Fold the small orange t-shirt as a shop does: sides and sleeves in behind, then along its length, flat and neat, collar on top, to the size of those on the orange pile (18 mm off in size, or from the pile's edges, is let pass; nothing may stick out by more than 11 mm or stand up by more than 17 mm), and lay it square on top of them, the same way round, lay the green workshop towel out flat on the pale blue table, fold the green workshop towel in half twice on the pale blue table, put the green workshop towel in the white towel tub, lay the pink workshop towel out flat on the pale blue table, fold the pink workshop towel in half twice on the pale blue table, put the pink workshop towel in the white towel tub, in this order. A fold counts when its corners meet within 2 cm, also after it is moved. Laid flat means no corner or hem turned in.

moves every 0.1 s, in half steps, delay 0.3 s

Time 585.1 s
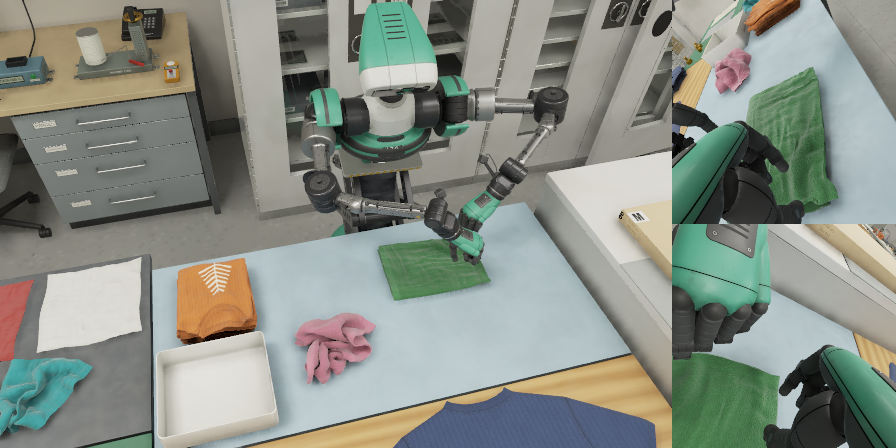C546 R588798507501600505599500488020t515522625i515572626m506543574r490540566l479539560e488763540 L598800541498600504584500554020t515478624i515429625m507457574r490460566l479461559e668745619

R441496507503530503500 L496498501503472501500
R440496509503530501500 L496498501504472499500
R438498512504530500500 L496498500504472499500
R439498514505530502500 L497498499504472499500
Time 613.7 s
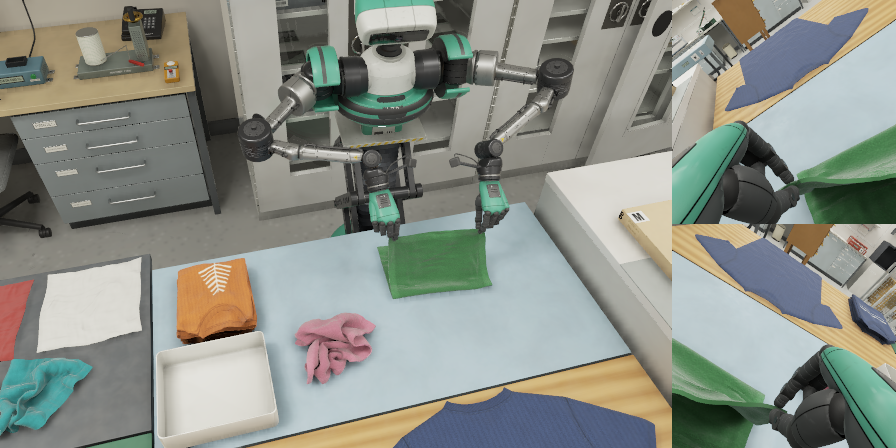C546 R540780513513599493518490402000t516538623i517555624m507545562r490543556l478542551e445733562 L601780520490599489482510598000t516463624i517446624m507455563r490457556l478458551e660716610

hold
hold
hold
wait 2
R498504507 L500504504
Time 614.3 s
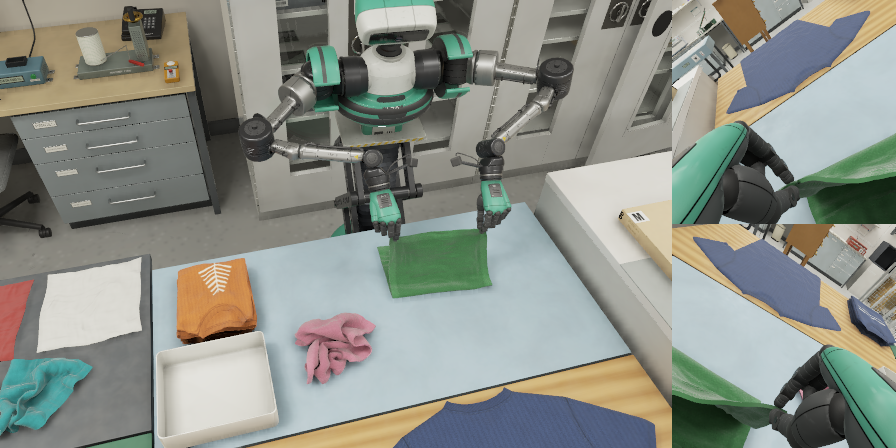C546 R540779512513599493518490402000t516538623i517555624m507545562r490543556l478542551e445733561 L601779519490599488482510598000t516463624i517446624m507455563r490457556l478458551e660715610

R498508511 L498508511
R495514521 L497514520
R494518525 L496516525
R494524530500498500500 L495522527500498500500
R494526530 L494524530
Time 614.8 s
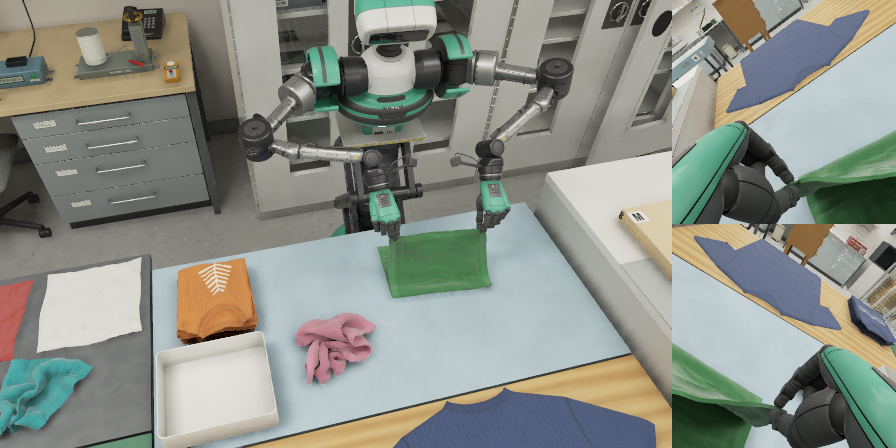C546 R539780514513599493518490402000t516538623i517555624m507545562r490543556l478542551e445734562 L600780521490599488482510598000t516463624i517446624m507455563r490457556l478458551e661716611

R494528530 L494528530
R494528530 L496528529498500501500
R493532528 L495532527
R495532527 L494534525
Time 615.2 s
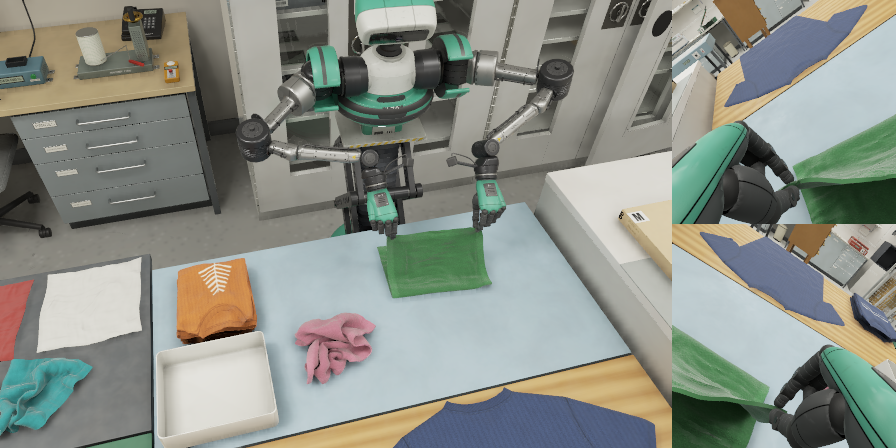C546 R538785520514599493519490402000t516538623i517555624m507545562r490543556l478542551e442736564 L599785527490599488481510598000t516463624i517446624m507455563r490457556l478458551e662719613

R494534525e494508507 L494534524e501506502
R494534525 L496534523
R494534524 L496534523
R496536523 L496536523
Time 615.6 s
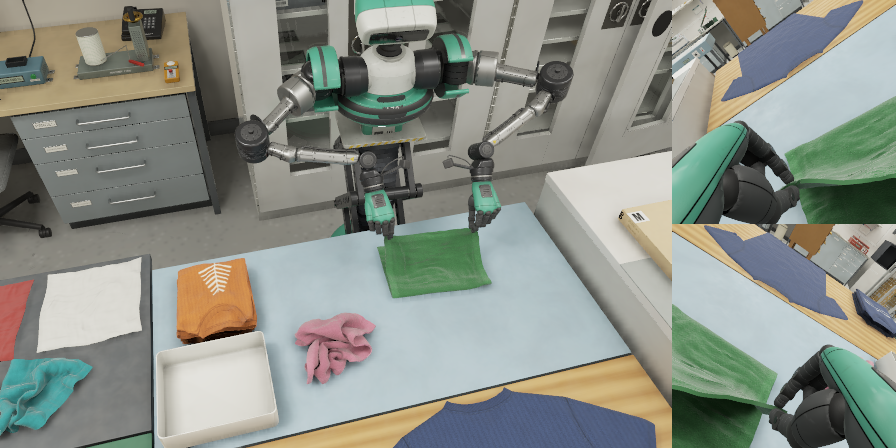C546 R537792525514599493519490402000t516538623i517555624m507545562r490543556l478542551e441739566 L598792532490599487481510598000t516463624i517446624m507455563r490457556l478458551e663721615

R496536523 L498536522
R496536523 L497536520
R496536523 L497536520
R496538523 L494536519
